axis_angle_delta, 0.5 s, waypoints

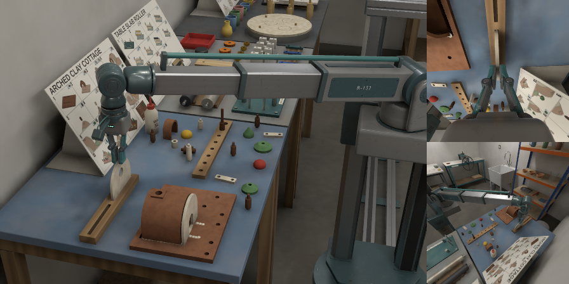R 504 -743 120, 0 0 -100, 0 -100 0, 6. Base. Camera 1691 -149 942, -83 -23 -51, -27 96 0

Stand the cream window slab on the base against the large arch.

position: 3.5 2.7 5.8; rotation: 0.99 -0.08 0.11 4.3; gripper: 0.0
